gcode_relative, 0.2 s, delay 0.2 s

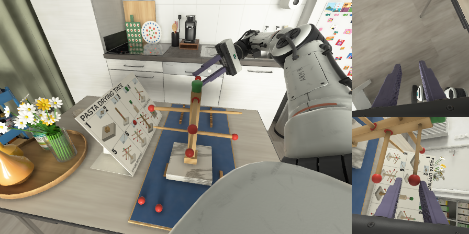R 426 -561 321, 39 81 -45, 43 27 86, 36. L 393 289 274, 24 0 -97, 21 -98 5, 36. Base. Head -50 36. Camera 126 -67 554, 52 -62 -59, -77 -64 0

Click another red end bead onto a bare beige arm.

T1 G91 G1 X-5.4 Y-4.5 Z4.1
